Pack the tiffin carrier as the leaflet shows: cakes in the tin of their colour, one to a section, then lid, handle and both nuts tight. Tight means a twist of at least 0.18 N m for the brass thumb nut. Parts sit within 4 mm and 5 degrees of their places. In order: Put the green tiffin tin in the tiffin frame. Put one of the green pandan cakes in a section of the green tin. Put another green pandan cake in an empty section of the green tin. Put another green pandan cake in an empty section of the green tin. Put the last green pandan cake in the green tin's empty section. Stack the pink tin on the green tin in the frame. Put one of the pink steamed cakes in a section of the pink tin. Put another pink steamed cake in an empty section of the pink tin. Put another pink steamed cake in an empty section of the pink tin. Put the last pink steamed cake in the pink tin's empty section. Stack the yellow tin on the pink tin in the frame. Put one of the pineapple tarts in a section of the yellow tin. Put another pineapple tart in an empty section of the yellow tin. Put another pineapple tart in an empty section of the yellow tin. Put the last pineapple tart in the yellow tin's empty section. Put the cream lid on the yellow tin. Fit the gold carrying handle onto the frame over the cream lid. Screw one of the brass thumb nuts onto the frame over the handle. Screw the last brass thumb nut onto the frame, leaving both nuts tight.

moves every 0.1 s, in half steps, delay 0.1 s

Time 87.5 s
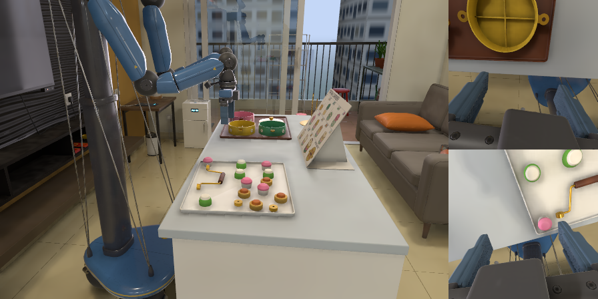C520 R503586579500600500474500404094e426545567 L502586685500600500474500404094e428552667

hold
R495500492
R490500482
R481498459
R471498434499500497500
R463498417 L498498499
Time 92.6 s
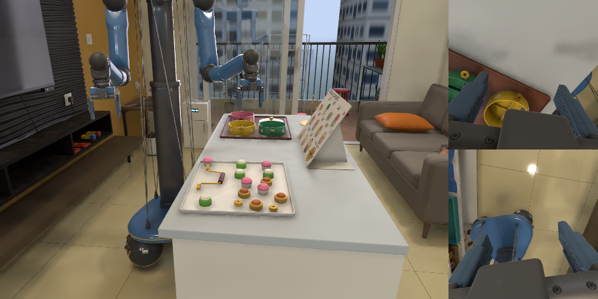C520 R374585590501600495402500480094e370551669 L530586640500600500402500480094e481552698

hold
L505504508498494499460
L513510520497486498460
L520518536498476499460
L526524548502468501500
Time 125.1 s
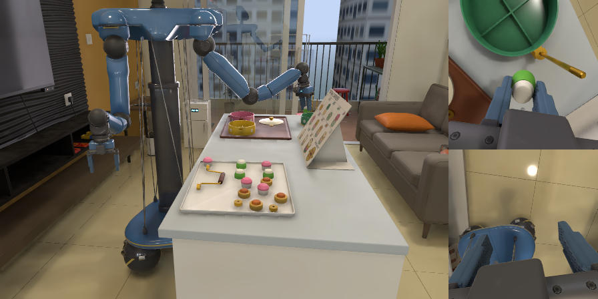C520 R371640577501600495402500483094e368605656 L621606719517599504559493420032e540577703

L536534559498498515500
L519538533496500517500
L504530509495500518500
L498516499
hold
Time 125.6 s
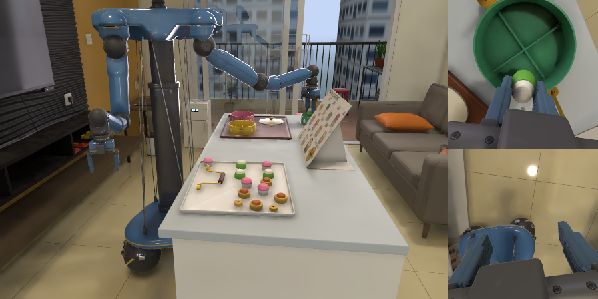C520 R371639577501600495401500483094e368605656 L627614729500600500560500420032e549563709

L499500497500500500500
hold
L500500500
hold
L499508502
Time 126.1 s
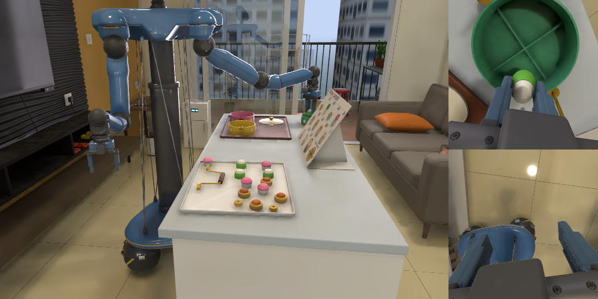C520 R371640577501600495401500483094e368605656 L627614729500600501560500420032e549563709

L495518504
L495532504
L496542502
L497544501
L500540500
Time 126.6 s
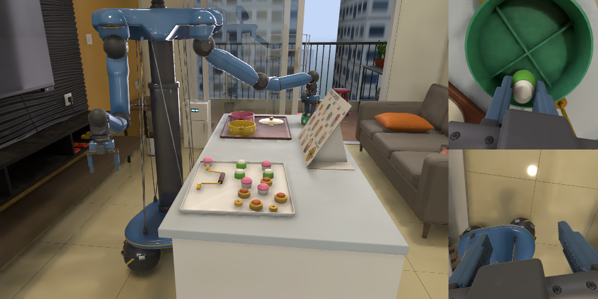C520 R371640577501600495401500483094e368605656 L626623730500600500560500420032e548565709

L502528501500500500500
L500516500500500500516
L500506500
hold
hold
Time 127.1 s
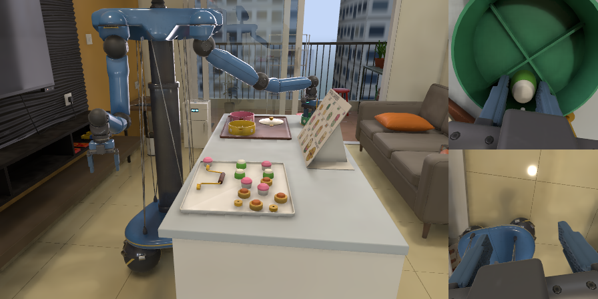C520 R371640577501600495402500483094e368605656 L626628730500600500560500420048e549564709

hold
hold
L502488501502500494500
L502470501504500490500
L500446500503502488500
L496434495503506488503
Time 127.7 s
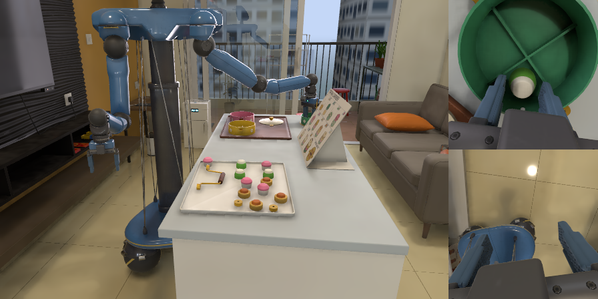C520 R371639577501600495401500483094e368605656 L627621730507600502560498420048e545569708

L475454479505512489500
L450480459506516487500
L430496443506518487500
L418502436505520489500
L416504434505522489500
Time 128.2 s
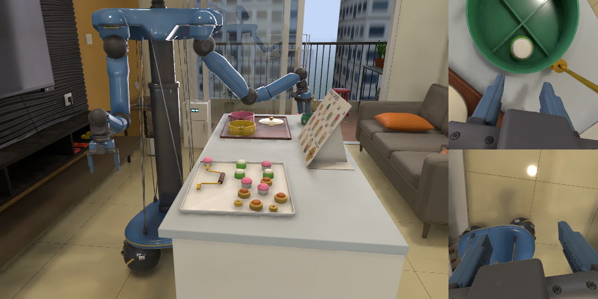C520 R371640577501600495401500483094e368605656 L612615719520598505547495412051e528588701

L415502432505522489500
L415502432505520489500
L418504431503520488500
L422504429503520488500
L423502424502520489500
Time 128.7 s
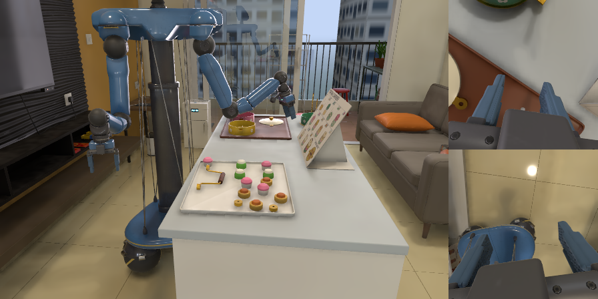C520 R371640577501600495401500483094e368605656 L589615701533594504528494404051e503602692

L427502420500520488500
L432502416499520487500
L436502411496520491500
L441502407495522492500
L447504402496524495500
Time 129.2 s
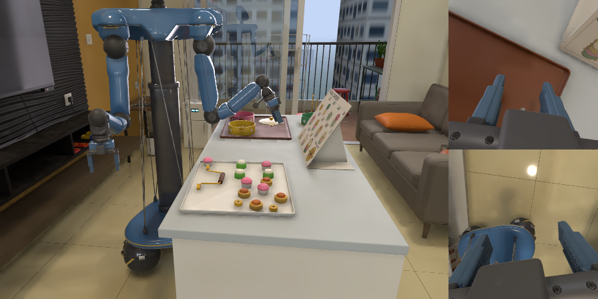C520 R371640577501600495401500483094e368605656 L570615678543590495509491401051e480607689

L451504398495526497500
L455504395493526500500
L458504395493526503500
L462504393494524506500
L462504393494524506500
